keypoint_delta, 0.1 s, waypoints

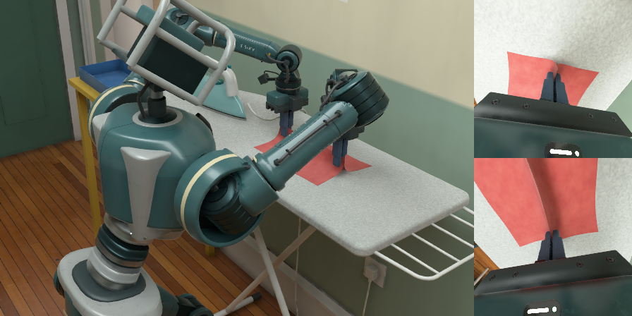R 257 697 1322, 1 100 0, 83 0 56, 2. L 137 698 1495, 0 100 -1, 82 0 57, 2. Base. Camera 809, 0 46 89, 100 0 0

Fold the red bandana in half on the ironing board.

R500494499504499504496499499 L500494500495500497503500502 B501500500
